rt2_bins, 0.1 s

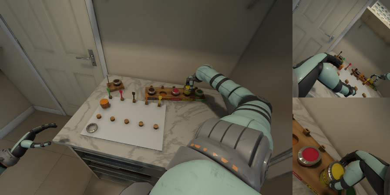R 278 -759 91, 0 1 -100, 66 -75 0, 51, tips 13 7 105, 18 72 106, 3 70 105. L 510 1 148, -50 -87 -3, -87 50 0, 69, tips 13 1 104, 17 -80 105, 3 -80 106. Base. Head -48 41. Camera 73 -65 587, 48 -56 -68, -74 -67 3

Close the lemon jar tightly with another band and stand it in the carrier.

0 128 128 126 128 128 126 141 128 128 128 128 128 128 128 128 128 128 128 128 128 128 128 38 128 128 128 128 128 128 128 128 128 128 128 128 128 128
